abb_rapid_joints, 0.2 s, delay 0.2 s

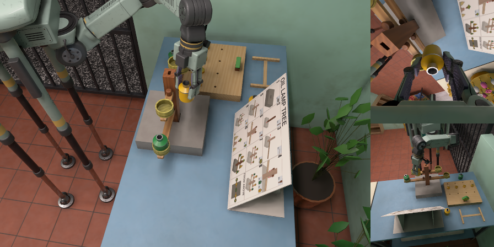R joints -13 115 75 84 55 100 -121, 611 -322 330, -15 -13 -98, 65 -76 0, 48. Torso joints 618. Base. Camera 518 -952 1033, 8 57 -82, 98 -18 -4
MoveAbsJ [-12.9,115.2,75.1,84.2,55.2,100.0,-121.0], vmax, fine, tool0;
g_MoveTo 47.5;
Set_torso [617.5];
Set_base [0.0,0.0,0.0];

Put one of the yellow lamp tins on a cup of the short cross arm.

MoveAbsJ [-12.9,114.5,67.1,92.5,53.4,101.7,-132.5], vmax, fine, tool0;
g_MoveTo 44.5;
Set_base [0.1,-0.1,0.0];
